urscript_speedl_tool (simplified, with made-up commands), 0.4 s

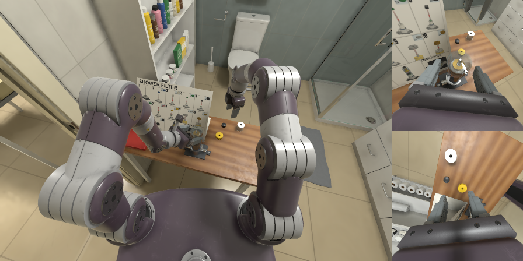R 181 617 532, 0 100 0, 26 0 -97, 50. L -15 625 400, 58 61 54, 68 0 -73, 78. Base. Head 0 56. Camera 820, 0 83 56, 100 0 0

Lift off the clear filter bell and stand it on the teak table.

right: speedl(in_tool([0.000, 0.000, 0.000, 0.00, 0.00, 0.00]), a=5)
right: rq_move(119)
left: speedl(in_tool([0.015, 0.002, 0.048, -0.01, -0.01, 0.00]), a=5)
left: rq_move(43)
set_base([0.000, 0.000, 0.000])
set_head([0.00, 0.00])
